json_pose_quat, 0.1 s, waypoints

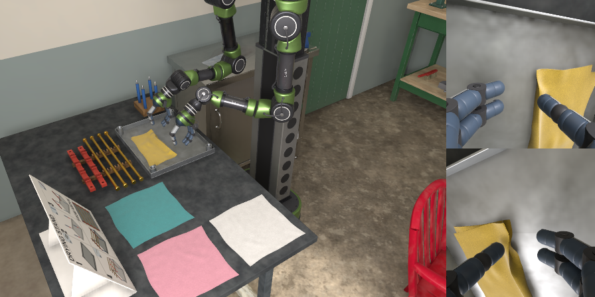R 459 -198 859, 29 0 -96, -94 20 -28, 35, tips 0 -26 146, 12 26 147, -12 25 147. L 449 1 859, 29 0 -96, 96 0 29, 35, tips 0 27 145, 12 -26 147, -12 -25 147. Base. Camera 1113 1298 1918, -45 -65 -61, -82 57 0
{"right": {"position": [0.459, -0.198, 0.859], "rotation": [0.113, -0.624, 0.768, -0.091], "gripper": 0.035, "thumb": [0.000, -0.026, 0.146], "index": [0.012, 0.026, 0.147], "middle": [-0.012, 0.025, 0.147]}, "left": {"position": [0.449, 0.001, 0.859], "rotation": [0.101, 0.701, 0.699, 0.103], "gripper": 0.035, "thumb": [0.000, 0.027, 0.145], "index": [0.012, -0.026, 0.147], "middle": [-0.012, -0.025, 0.147]}, "base": [0.000, 0.000, 0.000]}

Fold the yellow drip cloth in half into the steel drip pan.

{"right": {"position": [0.459, -0.198, 0.894], "rotation": [0.056, -0.629, 0.774, -0.048], "gripper": 0.045, "thumb": [0.000, -0.033, 0.146], "index": [0.012, 0.032, 0.147], "middle": [-0.012, 0.032, 0.147]}, "left": {"position": [0.449, 0.001, 0.894], "rotation": [0.052, 0.706, 0.705, 0.051], "gripper": 0.046, "thumb": [0.000, 0.033, 0.145], "index": [0.012, -0.033, 0.147], "middle": [-0.012, -0.033, 0.147]}}
